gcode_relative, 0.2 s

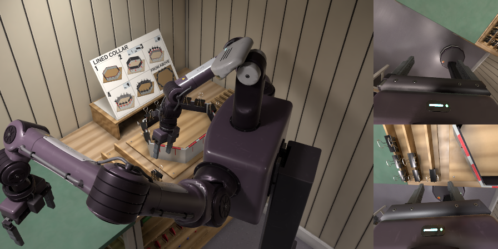R 437 -228 145, 10 25 -96, -35 -90 -27, 61. L 472 395 467, 0 0 -100, 0 -100 0, 110. Base. Camera -115 766 1313, 30 -68 -67, -91 -41 0

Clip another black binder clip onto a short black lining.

T1 G91 G1 X2.4 Y12.8 Z-1.0 A-0.2 B0.2 C0.6 S61.0
T2 G91 G1 X-0.2 Y0.4 Z0.0
